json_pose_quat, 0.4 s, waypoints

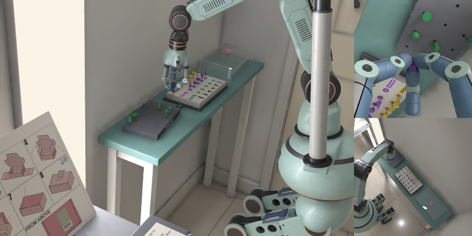R 425 182 123, 1 1 -100, 100 8 1, 5, tips 0 -10 146, 9 5 147, -10 5 146. Base. Camera -288 1576 872, 39 -78 -49, -87 -48 9
{"arm": {"position": [0.425, 0.182, 0.123], "rotation": [0.000, 0.678, 0.735, 0.006], "gripper": 0.005, "thumb": [0.000, -0.010, 0.146], "index": [0.009, 0.005, 0.147], "middle": [-0.010, 0.005, 0.146]}, "base": [0.000, 0.000, 0.000]}

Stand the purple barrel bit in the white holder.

{"arm": {"position": [0.445, 0.042, 0.114], "rotation": [0.001, 0.699, 0.715, 0.003], "gripper": 0.000, "thumb": [0.000, -0.006, 0.144], "index": [0.004, 0.002, 0.144], "middle": [-0.005, 0.003, 0.144]}}
